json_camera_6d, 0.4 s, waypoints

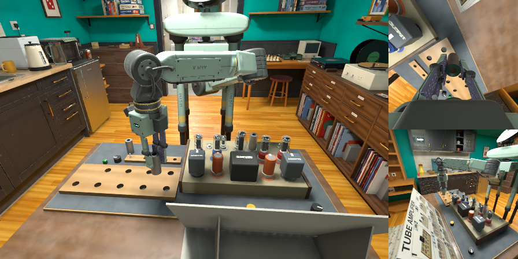R -110 80 568, 1 88 47, -57 40 -72, 27. Base. Camera 514, -2 -88 -48
{"arm": {"position": [-0.110, 0.080, 0.568], "rotation": [0.824, 0.257, -0.505, -0.566, 0.396, -0.723], "gripper": 0.027}, "base": [0.000, 0.000, 0.000]}

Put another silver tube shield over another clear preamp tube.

{"arm": {"position": [0.000, -0.010, 0.608], "rotation": [0.824, 0.260, -0.503, -0.566, 0.408, -0.717], "gripper": 0.000}, "base": [0.000, 0.000, 0.000]}
